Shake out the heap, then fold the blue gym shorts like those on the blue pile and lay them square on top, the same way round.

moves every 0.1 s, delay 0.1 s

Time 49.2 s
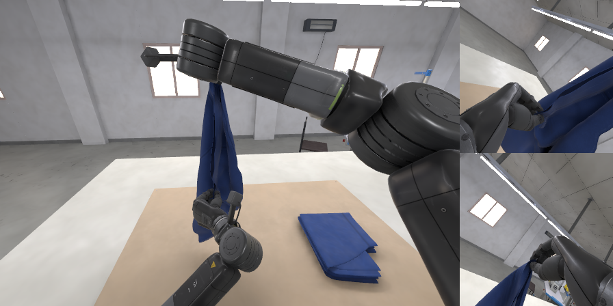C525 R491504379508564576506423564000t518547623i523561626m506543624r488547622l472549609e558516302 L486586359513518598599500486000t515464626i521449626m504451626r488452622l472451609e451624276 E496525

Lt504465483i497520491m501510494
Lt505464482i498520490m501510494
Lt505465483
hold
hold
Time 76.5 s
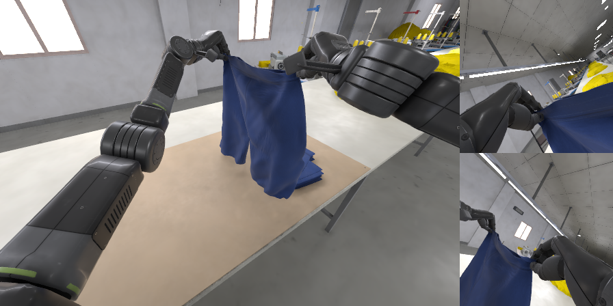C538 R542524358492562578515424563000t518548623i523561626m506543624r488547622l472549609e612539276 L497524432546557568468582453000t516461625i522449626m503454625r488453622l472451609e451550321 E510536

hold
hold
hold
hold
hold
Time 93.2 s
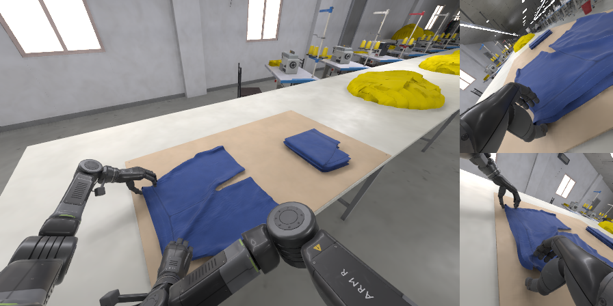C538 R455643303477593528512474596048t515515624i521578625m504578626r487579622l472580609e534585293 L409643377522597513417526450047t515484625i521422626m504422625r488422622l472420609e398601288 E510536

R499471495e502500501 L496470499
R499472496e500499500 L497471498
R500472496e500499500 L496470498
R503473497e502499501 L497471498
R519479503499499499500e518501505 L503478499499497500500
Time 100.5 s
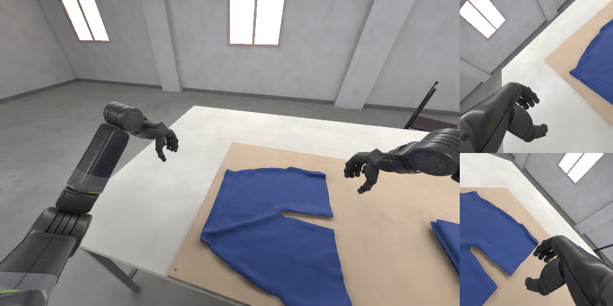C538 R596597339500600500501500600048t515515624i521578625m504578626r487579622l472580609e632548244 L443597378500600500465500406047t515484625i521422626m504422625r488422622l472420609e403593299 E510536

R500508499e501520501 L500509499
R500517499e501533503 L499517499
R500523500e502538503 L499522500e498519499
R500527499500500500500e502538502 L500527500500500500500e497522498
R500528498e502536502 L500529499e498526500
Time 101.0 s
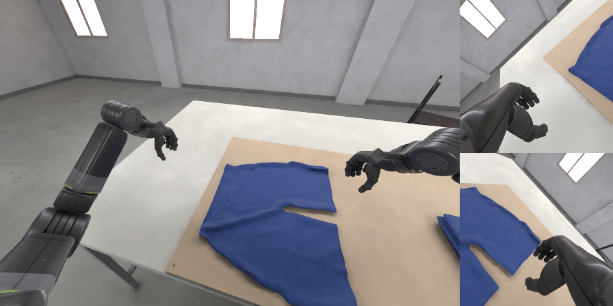C539 R595599336500600500501500600048t515515624i521578625m504578626r487579622l472580609e633555242 L442599375500600500465500406047t515484625i521422626m504422625r488422622l472420609e402594296 E510536

R499522499e502531502 L500522499e498523502
R499518499500500500500e502528503 L499518498e498521503
R499517499e502528503 L500517498e498521504
R500518499e502528503 L500517499e498521505
R500520499e502531503 L500519499e498522505
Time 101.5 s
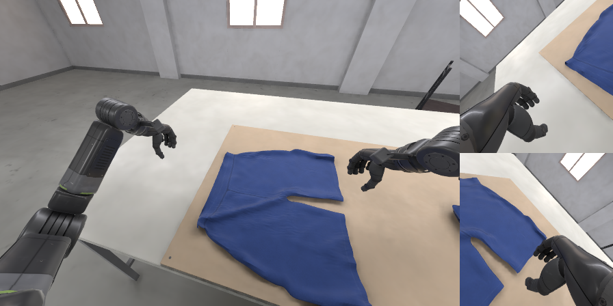C541 R594598331500600500501500600048t515515624i521578625m504578626r487579622l472580609e633558238 L441598370500600500465500406047t515484625i521422626m504422625r488422622l472420609e399593292 E510536

R500518499e502532503 L499518499e497522504
R500513499e502530503 L499513499e497520506
R500504499501500500500e501523503 Le497512506
R499499498e500512502 L500498498
hold
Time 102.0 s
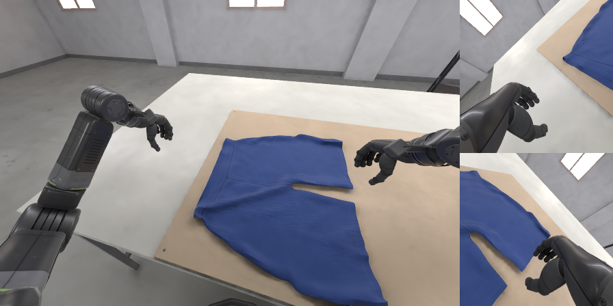C544 R593593325500600501500499600048t515515624i521578625m504578626r487579622l472580609e632560233 L440592364500600500465500406047t515484625i521422626m504422625r488422622l472420609e397591289 E510536

hold
hold
hold
E491501
E469504
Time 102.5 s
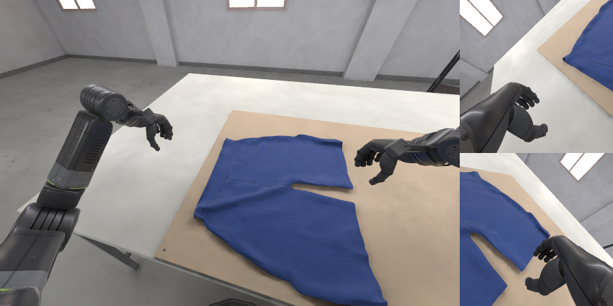C544 R593593326500600501500499600048t515515624i521578625m504578626r487579622l472580609e632560235 L439593364500600500465500406047t515484625i521422626m504422625r488422622l472420609e396591289 E510536

E446507
E436508
E448507
hold
hold
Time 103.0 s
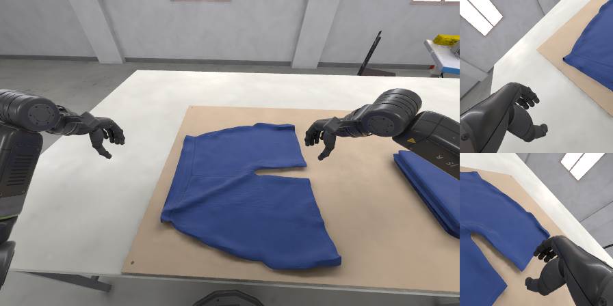C546 R564592347500600500475499597048t515515624i521578625m504578626r487579622l472580609e626560269 L406592344500600500490500400047t515484625i521422626m504422625r488422622l472420609e384590261 E495538

hold
hold
hold
hold
R498501516500502500500t500499500i500501500m500501500r500501500l501502500 L513502511
R496504532500505500500t500498500i500502500m500502500r500502500l501503500 L527505522500499500500
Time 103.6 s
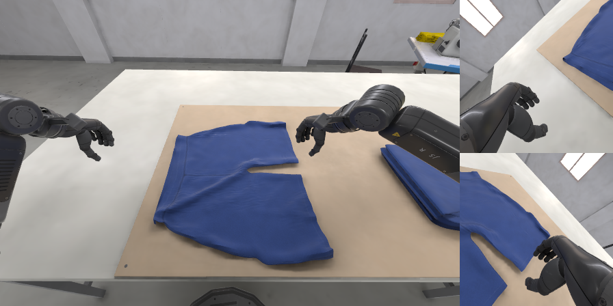C546 R562592351500600501474499597048t515515624i521578625m504578626r487579622l472580609e624560273 L406592345500600500492500400047t515484625i521422626m504422625r488422622l472420609e385590261 E494538

R494506541500506500500 L535507529
R494505541500506500500l500501500 L534506529501498500500
R495504539500505500500 L533505527
R495503538501505499500 L533505525500499500500
R494503539501506499500 L533506526500499500500
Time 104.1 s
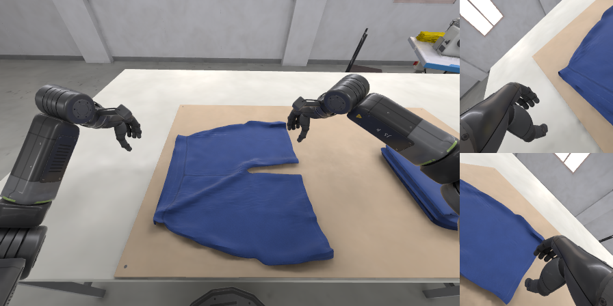C546 R560596372500600500484500599051t515514624i521580625m504580626r487580622l473583609e612563287 L425596359500600500494500400047t515484625i521422626m504422625r488422622l472420609e398590275 E494538

R494504540501506500500 L533506527501498500500
R494505540501506500500 L533506527
R494504539501505500500 L533506527501499500500
R494504539501505500500 L532506527500499500500
R494503540501506500500 L533506527500498500500
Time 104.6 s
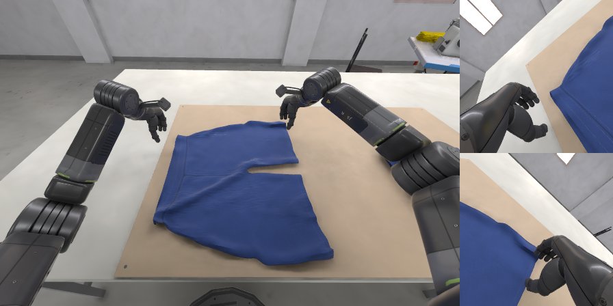C546 R557599393499600499494501600051t515514624i521580625m504580626r487580622l473583609e595562300 L442600374500600500497500400047t515484625i521422626m504422625r488422622l472420609e413587286 E494538

R495504539501506499500 L532505526
R495503536501505499500 L529505523501499500500
R496501523 L519502515
hold
R500498499501501500500
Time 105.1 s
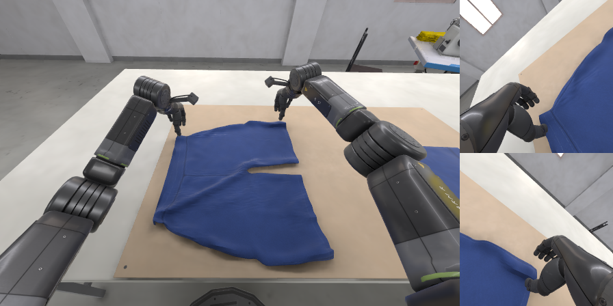C546 R555601408500600499501501600051t515514624i521580625m504580626r487580622l473583609e576558307 L454602384500600500498500400047t515484625i521422626m504422625r488422622l472420609e425582292 E494538

R500498498
hold
hold
hold
L500499499
hold
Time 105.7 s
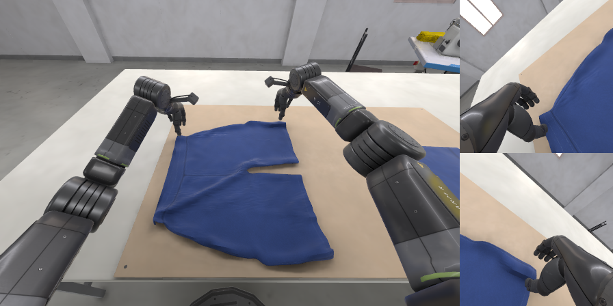C546 R555601408500600500501500600051t515514624i521580625m504580626r487580622l473583609e576559308 L454602384500600500498500400047t515484625i521422626m504422625r488422622l472420609e425583292 E494538

R500497497
hold
hold
hold
R500510499 L498509499
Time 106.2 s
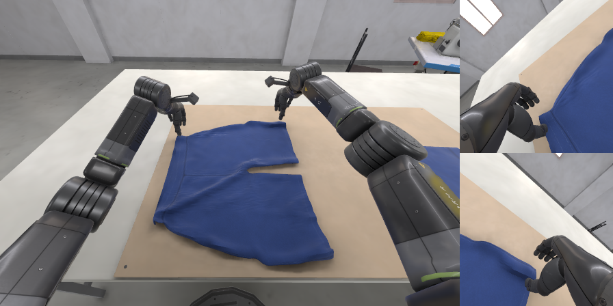C546 R555600408500600500502500600051t515514624i521580625m504580626r487580622l473583609e577559308 L454602384500600500498500400047t515484625i521422626m504422625r488422622l472420609e425583292 E494538

R501522500 L497519499
R501528500 L497525499
R501526500 L497522500
R500519499 L498518499
R500511499 L499511499
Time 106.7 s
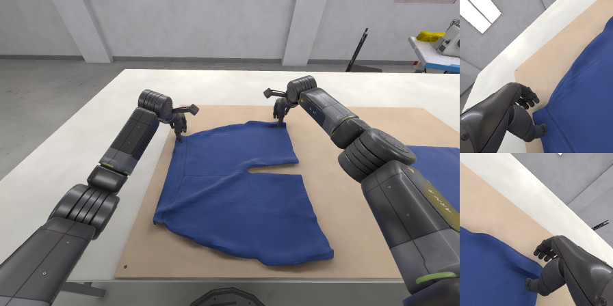C546 R556613408500600499501501600051t515514624i521580625m504580626r487580622l473583609e575564307 L453613384500600500498500400047t515484625i521422626m504422625r488422622l472420609e425588289 E494538

R499506499 L500508499
R500507498 L500507499
R500505498 L499508498
hold
hold
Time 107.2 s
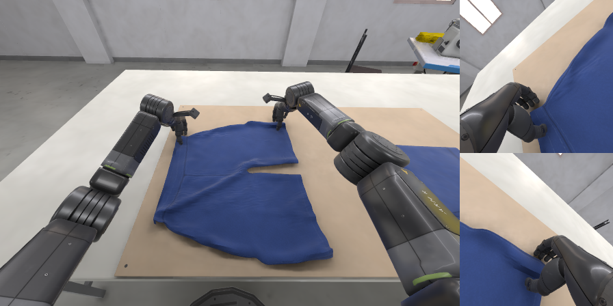C546 R556615409500600500502500600050t515515624i521580625m504580626r487580622l473583609e573565309 L453614385500600500498500400046t514484624i521422626m504422625r488422622l472420609e425588290 E494538

Rt500502500i500497500m500497500r500497500l500498500 Lt501497500i500503500m500503500r500503500l500504500
Rt500505500i500495500m500495500r500495500l500496500 L499507499t501495500i500505500m500505500r500505500l500506500
Ri500495500m500495500r500495500l500496500 Li500505500m500505500r500505500l500506500
Ri500495500m500495500r500495500l500496500 Li500506500m500505500r500506500l500506500
Rt500505500i500495500m500495500r500495500l500495500 Lt501500500i500506500m500505500r500506500l500506500
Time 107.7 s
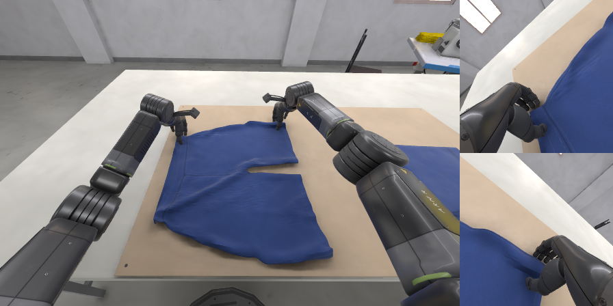C546 R556615409500600499502501600044t515516624i521574625m504574626r487575622l473578609e573565309 L453614385500600500498500400040t514483624i521428626m504428625r488428622l472427609e425588291 E494538

Ri500495500m500494500r500495500 Li500506500m500505500r500506500l500505500
Ri501494500m500494500r500495500l500495500 Li500506500m500505500r500506500l500505500
Rt501505500i501494500m500494500r500495500l500495500 Li500506500m500505500r500506500l500505500
Rt501506500i500494500m500494500r500495500l500495500 Li500506500m500505500r500506500l500505500
Ri500494500m500494500r500495500l500495500 Li500506500m500505500r500506500l500505500
